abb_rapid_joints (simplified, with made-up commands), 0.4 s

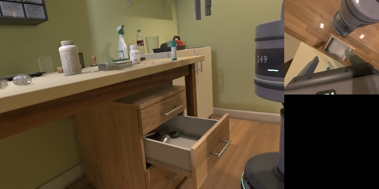R joints 53 9 114 -18 65 -70, 255 -303 643, 0 -1 -100, 1 100 -1, 104. Torso joints 27. Camera 646 620 504, -7 -97 -21, -99 10 -11
MoveAbsJ [53.3,9.3,114.5,-17.9,65.4,-70.2], v10, fine, tool0;
g_MoveTo 104.0;
Set_torso [27.1];

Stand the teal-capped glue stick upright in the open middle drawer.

MoveAbsJ [52.0,9.7,115.6,-15.5,58.8,-56.2], v60, fine, tool0;
g_MoveTo 89.0;
